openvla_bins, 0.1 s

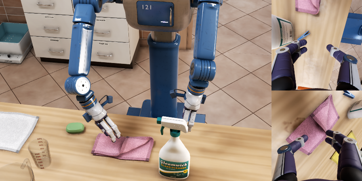R -94 166 1419, 47 78 41, 53 13 -84, 48, tips 0 -33 145, 12 32 147, -12 31 147. L 179 112 1380, -17 76 62, 12 -61 78, 53, tips 0 36 145, 12 -35 147, -12 -35 146. Camera 1113, -5 -75 -66

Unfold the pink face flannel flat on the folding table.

132 128 128 121 121 118 97 128 128 128 128 128 128 128 128 128 128 128 128 128 128 128 109 128 128 128 128 128 128 128 128 128
